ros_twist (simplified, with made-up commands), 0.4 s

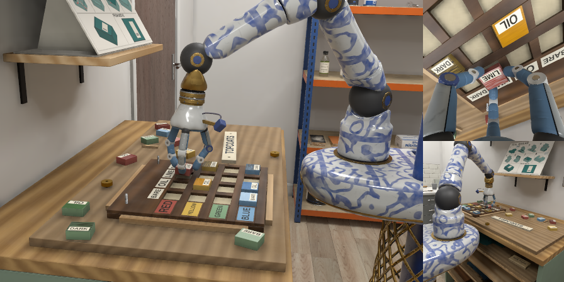R 525 262 64, 8 8 -99, 86 49 11, 40, tips 0 -27 147, 25 14 147, -25 14 147. Base. Camera 334 1241 418, 12 -95 -28, -99 -14 3

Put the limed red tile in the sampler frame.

twist: {linear: {x: -0.004, y: -0.002, z: -0.012}, angular: {x: 0.00, y: 0.00, z: 0.00}}
gripper: {position: 0.025}
thumb: {thumb_x: 0.000, thumb_y: 0.000, thumb_z: 0.000}
index: {index_x: 0.000, index_y: 0.000, index_z: 0.000}
middle: {middle_x: 0.000, middle_y: 0.000, middle_z: 0.000}
cmd_vel: {linear: {x: 0.000, y: 0.000}, angular: {z: 0.000}}
